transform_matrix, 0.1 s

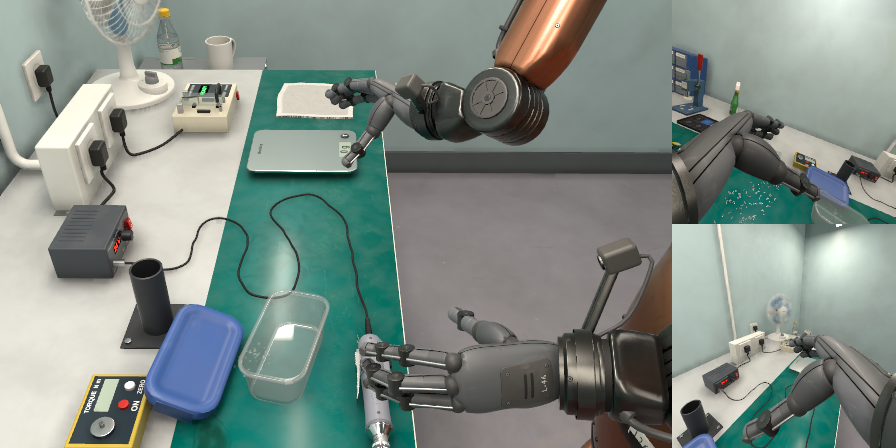R 549 -200 307, 80 -1 -59, 15 -96 22, 81, tips 13 -23 96, 18 100 97, 3 102 98, -11 102 95. L 481 128 288, 60 -73 -33, -79 -60 -12, 81, tips 13 10 103, 18 -89 104, 3 -89 105, -11 -90 102. Camera 547 502 681, 0 -80 -60, -100 -1 0
right matrix: 0.575 0.153 0.804 0.549 0.270 -0.963 -0.010 -0.200 0.772 0.223 -0.595 0.307; gripper: 0.081; thumb: 0.013 -0.023 0.096; index: 0.018 0.100 0.097; middle: 0.003 0.102 0.098; ring: -0.011 0.102 0.095
left matrix: 0.112 -0.792 0.600 0.481 -0.336 -0.599 -0.727 0.128 0.935 -0.120 -0.333 0.288; gripper: 0.081; thumb: 0.013 0.010 0.103; index: 0.018 -0.089 0.104; middle: 0.003 -0.089 0.105; ring: -0.011 -0.090 0.102

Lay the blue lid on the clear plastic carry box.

right matrix: 0.583 0.275 0.764 0.584 0.388 -0.921 0.036 -0.177 0.714 0.276 -0.644 0.279; middle: 0.003 0.102 0.099
left matrix: 0.111 -0.792 0.600 0.481 -0.335 -0.599 -0.728 0.128 0.936 -0.120 -0.332 0.288
